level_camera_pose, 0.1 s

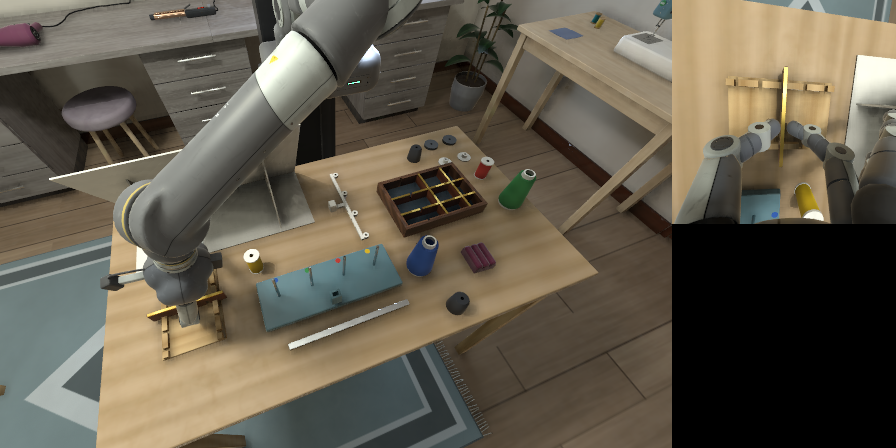R -290 566 226, -28 96 1, -35 -10 93, 8, tips 0 -17 176, 30 125 157, 0 14 178, -30 125 157. Camera 1418, 0 81 58, 100 0 0
R428642307472596501465490593008t500500500i500500500m500500500r500500500

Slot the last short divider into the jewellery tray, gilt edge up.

R428644306472596500465490593006t500500501i500500499m500501500r500499500
